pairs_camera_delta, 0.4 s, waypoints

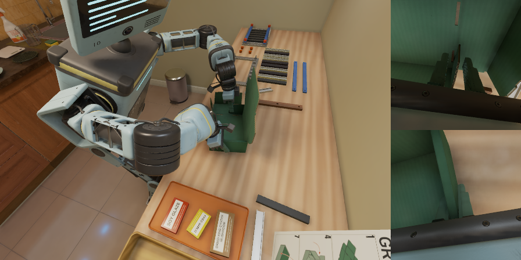R 134 79 794, 54 60 60, -13 76 -64, 9. L 183 -113 923, 25 68 69, 23 -73 64, 26. Base. Camera 677, -7 -66 -75

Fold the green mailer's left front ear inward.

R: position x=+3 y=+10 z=+7 rotation rx=-0.2 ry=+1.4 rz=-0.8 grip=-9 | L: position x=-41 y=-39 z=-36 rotation rx=+0.3 ry=-2.5 rz=-1.6 | base forward=+0 left=+0 turn_left=+0.0
